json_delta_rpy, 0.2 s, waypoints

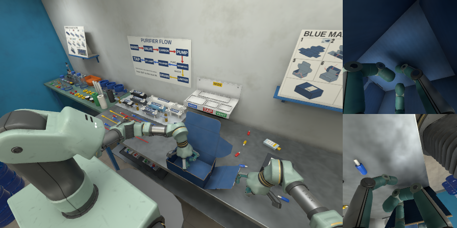R 483 -275 51, 3 33 -94, -55 79 26, 35, tips 0 -14 139, -17 -11 95, -35 21 147. L 487 25 13, -5 -25 -97, 13 96 -25, 12, tips 0 -4 144, 17 -9 108, -16 -9 108. Base. Camera 22 -253 784, 63 50 -59, 57 -82 -8

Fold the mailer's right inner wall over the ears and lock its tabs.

{"right": {"position": {"x": -0.8, "y": 59.0, "z": 17.0}, "rotation": {"roll": 6.3, "pitch": 0.2, "yaw": 0.0}, "thumb": {"thumb_x": 0.0, "thumb_y": 0.1, "thumb_z": 0.0}, "index": {"index_x": -0.2, "index_y": 0.3, "index_z": 0.2}, "middle": {"middle_x": -1.0, "middle_y": 0.0, "middle_z": -1.0}}, "left": {"position": {"x": -0.7, "y": 0.2, "z": -7.0}, "rotation": {"roll": 0.4, "pitch": 0.3, "yaw": 0.0}, "grip": 0.13, "thumb": {"thumb_x": 0.0, "thumb_y": 16.3, "thumb_z": 9.0}, "index": {"index_x": 0.2, "index_y": 0.0, "index_z": 0.1}, "middle": {"middle_x": 0.1, "middle_y": -0.1, "middle_z": 0.0}}, "base": {"forward": 0.1, "left": 0.0, "turn_left": 0.0}}
